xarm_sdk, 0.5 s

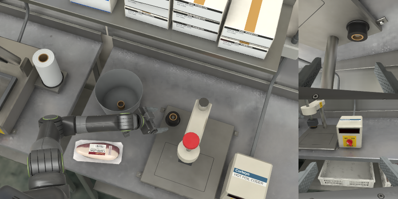R 632 -261 281, 32 88 -34, 94 -33 3, 110. L 493 510 163, 73 22 -65, -29 96 0, 94. Camera 353 -169 1809, 6 43 -90, 99 -14 0
right.set_servo_cartesian([631.6, -261.2, 281.2, 174.7, -69.9, 75.6])
right.set_gripper_position(850)
left.set_servo_cartesian([492.9, 509.5, 163.4, 179.7, 49.8, -163.5])
left.set_gripper_position(724)

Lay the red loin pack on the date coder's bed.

right.set_servo_cartesian([631.9, -261.2, 281.4, 174.5, -69.9, 75.7])
left.set_servo_cartesian([379.7, 465.1, 143.4, 180.2, 48.9, -173.8])
left.set_gripper_position(794)
